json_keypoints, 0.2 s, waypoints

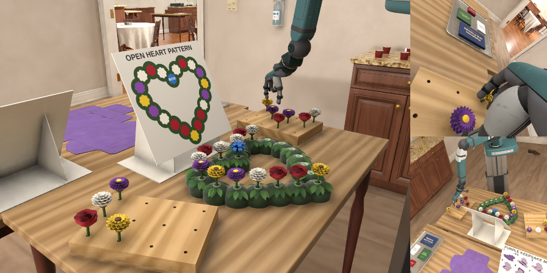R 358 -467 127, 0 1 -100, 51 -86 0, 42, tips 15 8 124, 15 86 126, 7 43 74. Camera 490 875 506, 9 -92 -38, -100 -9 -1
{"arm": {"points": [357.1, -468.1, 246.7, 341.9, -440.9, 126.8, 373.2, -494.0, 126.6], "thumb": [15.0, 7.6, 124.4], "index": [14.5, 85.6, 125.6], "middle": [6.6, 43.0, 74.2]}}

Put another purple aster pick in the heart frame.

{"arm": {"points": [354.0, -473.7, 243.7, 339.0, -447.1, 123.6, 370.3, -500.1, 123.7], "thumb": [15.0, 7.1, 124.3], "index": [14.5, 86.0, 125.6], "middle": [6.6, 43.1, 73.6]}}
